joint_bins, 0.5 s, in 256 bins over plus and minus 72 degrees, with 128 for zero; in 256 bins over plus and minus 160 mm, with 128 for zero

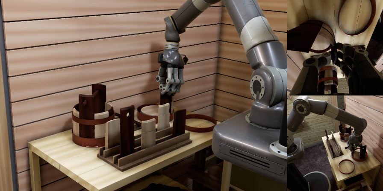R joints 29 42 7 81 -17 80 141, 617 -196 146, -10 23 -97, -98 15 13, 2, tips 0 -12 175, 30 9 177, 0 13 178, -30 8 177. Torso joints 804. Base. Camera -373 1008 630, 65 -69 -31, -73 -69 2

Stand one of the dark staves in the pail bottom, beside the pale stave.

128 130 128 127 128 127 126 0 128 128 128 128 128 128 128 128 128 128 128 128 128 128 128 128
